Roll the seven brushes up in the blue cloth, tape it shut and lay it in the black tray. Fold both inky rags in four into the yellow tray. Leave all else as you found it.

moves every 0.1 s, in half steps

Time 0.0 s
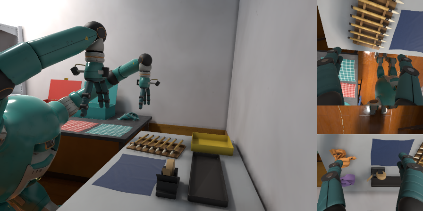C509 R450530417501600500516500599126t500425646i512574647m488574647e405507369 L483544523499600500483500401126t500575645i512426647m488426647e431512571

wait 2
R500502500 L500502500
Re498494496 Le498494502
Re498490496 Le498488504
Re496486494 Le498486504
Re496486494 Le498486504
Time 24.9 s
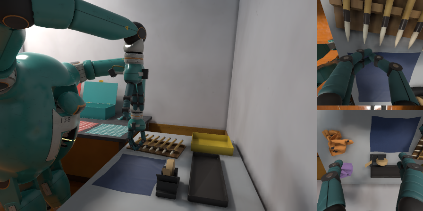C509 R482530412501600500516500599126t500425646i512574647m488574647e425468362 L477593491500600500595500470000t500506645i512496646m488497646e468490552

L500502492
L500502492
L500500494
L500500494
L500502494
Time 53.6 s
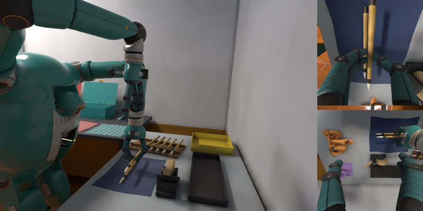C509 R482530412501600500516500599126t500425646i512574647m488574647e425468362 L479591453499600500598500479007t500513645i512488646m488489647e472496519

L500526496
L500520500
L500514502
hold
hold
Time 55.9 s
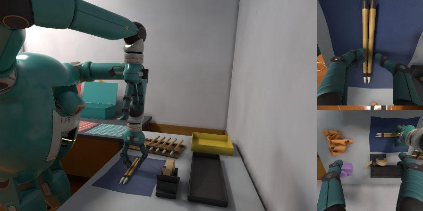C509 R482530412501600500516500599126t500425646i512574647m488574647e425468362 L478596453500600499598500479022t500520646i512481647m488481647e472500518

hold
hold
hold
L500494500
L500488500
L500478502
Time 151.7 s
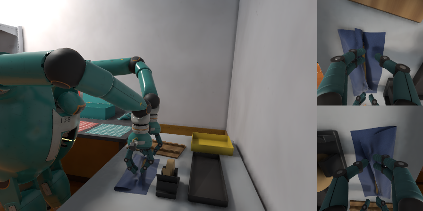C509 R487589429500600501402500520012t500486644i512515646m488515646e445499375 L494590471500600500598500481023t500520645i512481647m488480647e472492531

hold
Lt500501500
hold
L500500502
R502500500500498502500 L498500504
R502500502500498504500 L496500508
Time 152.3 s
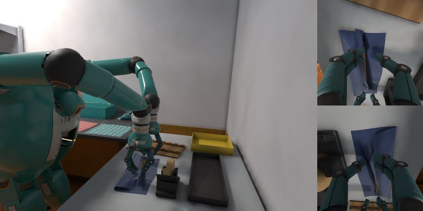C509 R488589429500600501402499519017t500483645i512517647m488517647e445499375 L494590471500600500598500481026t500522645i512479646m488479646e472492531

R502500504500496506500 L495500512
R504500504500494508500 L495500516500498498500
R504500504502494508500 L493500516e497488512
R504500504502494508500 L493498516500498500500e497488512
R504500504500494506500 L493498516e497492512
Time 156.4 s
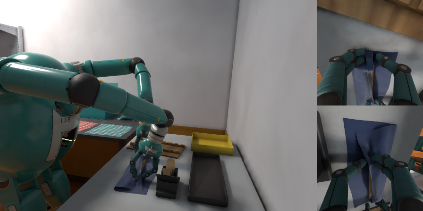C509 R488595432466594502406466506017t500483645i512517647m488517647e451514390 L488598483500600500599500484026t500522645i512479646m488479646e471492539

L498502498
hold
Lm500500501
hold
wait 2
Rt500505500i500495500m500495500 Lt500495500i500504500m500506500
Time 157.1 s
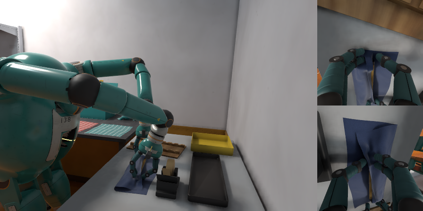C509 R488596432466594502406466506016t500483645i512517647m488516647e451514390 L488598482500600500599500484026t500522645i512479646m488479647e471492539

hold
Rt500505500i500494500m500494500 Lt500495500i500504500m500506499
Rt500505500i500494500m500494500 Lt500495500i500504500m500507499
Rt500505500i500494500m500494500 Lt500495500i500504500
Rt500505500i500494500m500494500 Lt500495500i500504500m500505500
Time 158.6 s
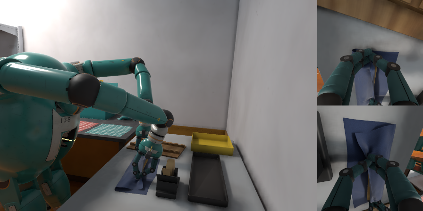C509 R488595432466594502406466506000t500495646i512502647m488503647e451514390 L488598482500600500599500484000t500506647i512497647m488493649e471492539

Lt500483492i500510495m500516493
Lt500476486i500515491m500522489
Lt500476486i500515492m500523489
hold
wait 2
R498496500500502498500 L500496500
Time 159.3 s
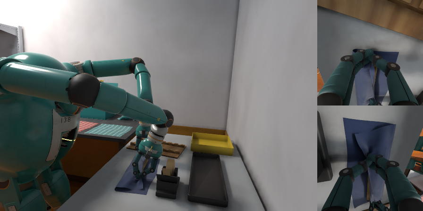C509 R488595432466594502406466506000t500495646i512502647m488503647e451514390 L488598482500600500599500484000t500503646i512499645m488494649e471492539

R496492500500502496500 L498492500m500522488
R496484500500502494500e497476486 L496484500
R494480500500504492500 L496480500
R490478500500504490500 L494478500500500498500
R486478503499504488500 L492480500
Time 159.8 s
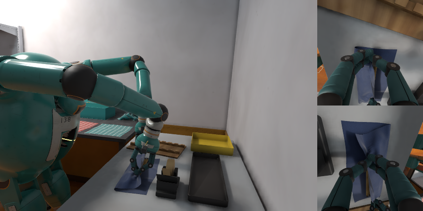C509 R486591432472596503404472508000t500495646i512502647m488503647e449508385 L487594482501600500599499484000t500503646i512499645m488494649e471489540

R484476503499504484500 L490480500498502496500
R482476503497504484500 L490482498498500494500
R482480503497504484500 L488482499500500494500
R484482503499504486500 L490484498500500494500
R488486501500502490500 L494488500
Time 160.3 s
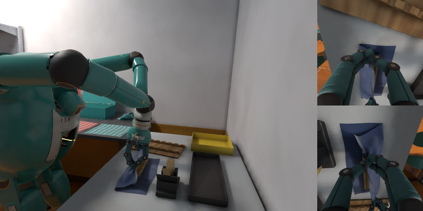C509 R482586433487599502402487512000t500496646i512502647m488502647e446500378 L484589482506600499599494484000t500503646i512499645m488494649e469485541

R492492500500502494500e496480494 L496494500500500498500
R496496502e498486498
hold
R500500500500500500500 L500500500
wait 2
R494496500500500498500 L496496500
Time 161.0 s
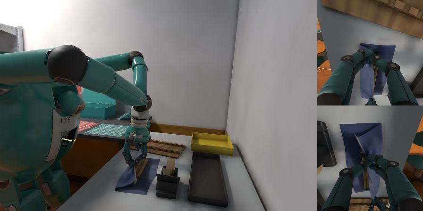C509 R481584433490599502401490513000t500496646i512502647m488502647e446497377 L484588482507600499598493484000t500503646i512499645m488494649e469484541

R488494501500500496500 L492494500500500498500
R480488503498502492500 L484490501
R470482505497504488500 L478488503498500498500e492480502
R464478506497504488500 L476484505498500496500e492476504
R462480506497502488500 L472484503500500496500
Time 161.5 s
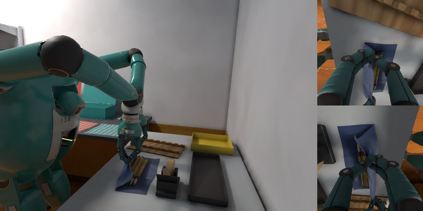C509 R475580434498600501401498515000t500496646i512502647m488502647e443491374 L480585483509600498598491484000t500503646i512499645m488494649e467479542

R460490508499502488500 L470494503500500496500
R464490508499502488500 L472494503
R460502506498502490500 L468502505500500496500
R458510506498500492500 L468508505500500494500
R458512508500500492500e500494504 L468510503498500494500
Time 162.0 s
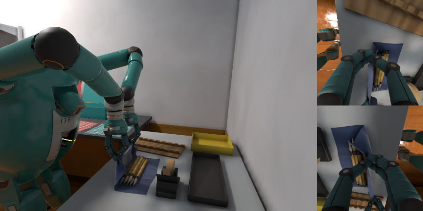C509 R465580436508600499402508516000t500496646i512502647m488502647e442488372 L471585484514599498598486484000t500503646i512499645m488494649e467478543

R460512508500500492500 L468512503498500494500
R462514508498500492500 L470514505500500494500
R466520505498500494500 L474516505500500496500
R472524503500500494500 L478518503500500498500
R476526503500500494500 L480520503500500498500e505514488
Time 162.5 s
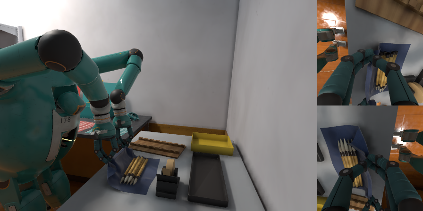C509 R455585438515599498403515516000t500496645i512502647m488502647e443490374 L464589485518598497597482484000t500503646i512499645m488494649e468481542

R478526505498500494500 L482520503500500498500
R478526505498500494500 L484520503500500496500
R478526505500500496500 L484520503
R482526503500500496500 L484520501498500498500
R486524501 L488518501
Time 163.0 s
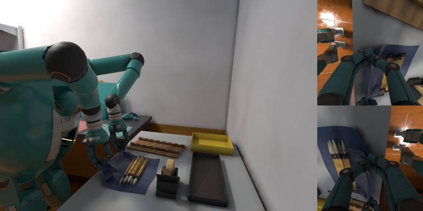C509 R450592439520598497403520516000t500496645i512502647m488502647e445496376 L460594486520598497597479485000t500503646i512499645m488494649e470486540

R488524503 L492518500
R492520502 L494516500
R494518500 L496514500
R496514500 L498510502
R498508500 L500506502e500500492
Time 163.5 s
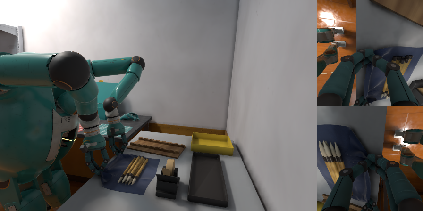C509 R448597439520598497403521516000t500496645i512502647m488502647e446501378 L458598486520598496597479485000t500503646i512499645m488494649e471491539

R500504500 L500502500e500496492
Le500498496
hold
hold
hold
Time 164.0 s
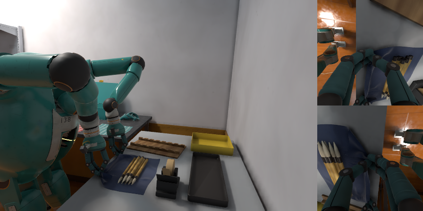C509 R448598439520598497403521516000t500496645i512502647m488502647e446501378 L458598486520598496597479485000t500503646i512499645m488494649e471490538

hold
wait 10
R498500500t500520488i500484491m500483491 L498500500t500479487i500512493m500521489
R496500500t500511493i500492495m500492495 L496500500t500489493i500504497m500512493
Rt500496498i500506498m500506498 L494500500t500505498i500492500m500498497
R496500500t500488500i500513499m500513499 Lt500513500i500486501m500490498
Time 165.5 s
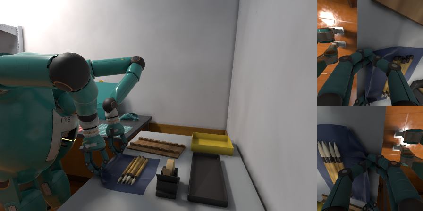C509 R447597439520598497403521516000t500495644i512504646m488504646e446501378 L457598486520598496597479485000t500505644i512496645m488493647e471490538

Rt500486501i500515500m500515500 L498500502t500515501i500487502m500489499
Rt500488502i500512501m500512501 Lt500513501m500490500
Rt500496501i500505501m500505501 Lt500505500m500496500
Rm500500501 Lt500501500i500498500
Rt500501500i500499500m500499500 Lt500498500
Ri500499500
Lt500499500
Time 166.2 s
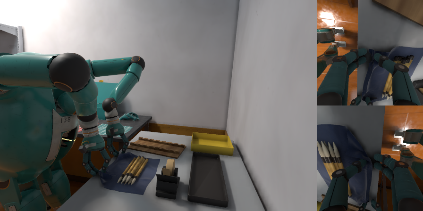C509 R447597439520598497403521516017t500483646i512516646m488516646e446501378 L457598487520598496597479485016t500517645i512484647m488484646e471491538

Rt500498500i500501500m500502500 Lt500502500i500498500m500499500
R500496500 L500498500m500498500
R500492500 L498492500
R498484502500500502500i500501500 L498484500502500502500m500499500
R496478502500500504500 L498476500502500504500
R504474498500500506500 L504474498500500506500
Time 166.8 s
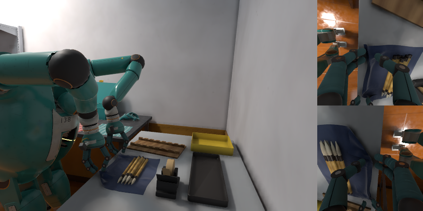C509 R447594439519598497403519516020t500481646i512518647m488518647e446499377 L457595487519598497597481484020t500519646i512482647m488482646e470488539

R514476493502500508500 L512474493500500508500
R532478491502500510500 L526478491502500510500
R545482486501500512500 L540480488503502512500e492468498
R553484484503500512500 L549484486503502514500e492474496
R557484481503500514500 L551484484503500514500e496486496
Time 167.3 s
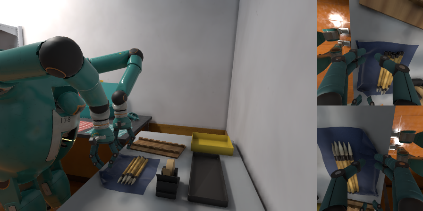C509 R455589436510600499402510516020t500481646i512518647m488518647e443492373 L465589484509600499598491484020t500519646i512482647m488482646e468480539

R559484479503500514500 L553484482503500512500e500496496
R557492481503500512500 L551490484503500512500e504508496
R559492481502500506500 L555492484500500508500e504512496
R559498481500500504500 L555496482500500504500
R557504479 L555504482
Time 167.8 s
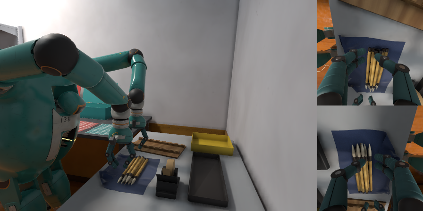C509 R469586432501600501401501517020t500481646i512518647m488518647e442492371 L478586480501600500599499484020t500519646i512482647m488482646e469482538

R557504479 L557506481
R559504481 L559506481500500500500
R557506481e509512512 L557506481
R555506482e509510514 L555504482
R551504482e509512512 L551504484
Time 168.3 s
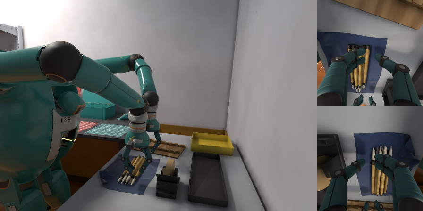C509 R487587426500600500401500517020t500481646i512518647m488518647e444496374 L494588474500600500599500484020t500519646i512482647m488482646e471489533

R541504486e506512510 L541504486
R528504491 L528504491
R516500495 L516500493
L504500498
hold
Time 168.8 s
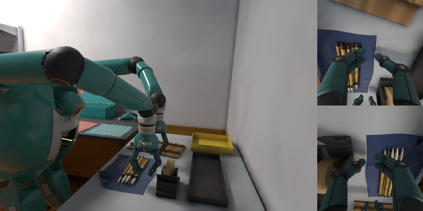C509 R493588424500600500401500517020t500481646i512518647m488518647e445498375 L501589471500600500599500484020t500519646i512482647m488482646e472492529

R500500500
Rt500502500i500499500m500498500 Lt500498500i500502500m500501500
R500506500t500504498i500498499m500497499 L502504500t500497499i500503499m500502499
R500512502500502500500t500502500i500499500m500499500 L504512500500502500500t500499500i500501500m500501500
R500518504t500505498i500497499m500497499 L506520500t500496499i500503499m500502499
R500524506500504500500t500509497i500493498m500493498 L506528500500504500500t500491497i500507498m500507498
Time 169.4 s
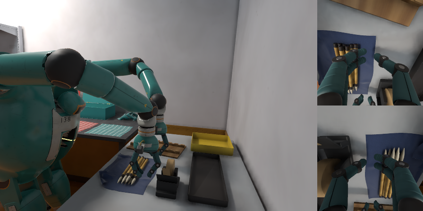C509 R493590424500600500402500517015t500484645i512517646m488516646e445500376 L502591471500600500599500483016t500517645i512484646m488483646e472494529

R500530504t500500501i500501500m500500501 L506530500t500499500i500501500m500500501
R498532502i500501501m500501501 L504530500t500503501i500498501m500500501
R500526500t500495502 L502526498t500505502
R500520500 L500520500
R500512500m500501500 L500512500
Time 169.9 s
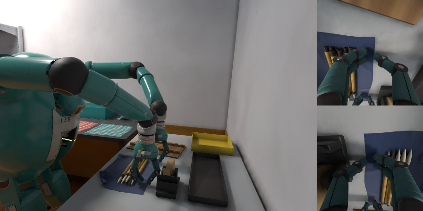C509 R493597425500600500402500519014t500484646i512516646m488515646e446504377 L503598471500600500598500481015t500516645i512485647m488485646e473499527

hold
L500500500
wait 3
R500502500 L500502500
R500504500 L500504500
R500506500 L500506500
R500506500 L500506500
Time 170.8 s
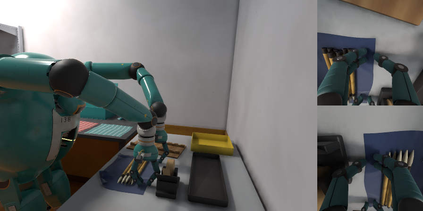C509 R493598425501600500402500519015t500484645i512516646m488516646e446505377 L503599471500600500598500482015t500517645i512484647m488485646e473500527

R500506500 L500506500
L500508500
hold
Rt500499500 Lm500499501
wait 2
Ri500500501 Lm500498501
Rt500504501i500496501m500496501 Lt500495500i500504501m500504501
Rt500504500 L502506500
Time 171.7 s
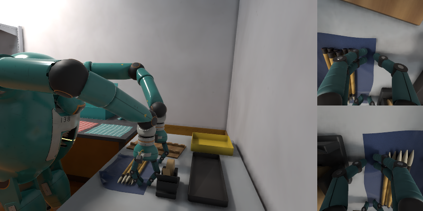C509 R493598425501600500402501519012t500485646i512514647m488514647e446505378 L502599471500600500598500482011t500515646i512487646m488487646e473500527

Rt500505500i500495500m500495500 L502504500t500495500i500504500m500504500
Rt500505500i500495500m500494500 Lt500495500i500505500m500505500
R500504498t500505500i500495500m500495500 Lt500495500i500505500m500505500
Rt500505500i500496500m500495500 Lt500495500
Rt500505500i500495500m500495500 Lt500495500i500505500m500505500
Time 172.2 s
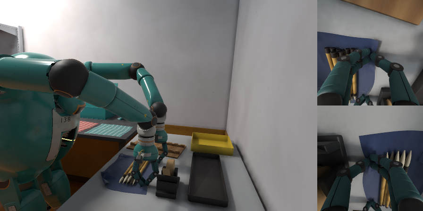C509 R493598425501600500402501519000t500491645i512507646m488507647e446505377 L503599471500600500598499482000t500509646i512492647m488493647e473500527

Rt500505500i500495500m500495500 Lt500495500i500505500m500505500
Rt500505500i500495500m500495500 Lt500495500i500505500m500505500
Rt500506500i500495500m500495500 Lt500495500i500505500m500505500
Rt500507497i500495498m500494498 Lt500494497i500504498m500504498
Rt500516492i500488494m500487494 Lt500486493i500511495m500511495
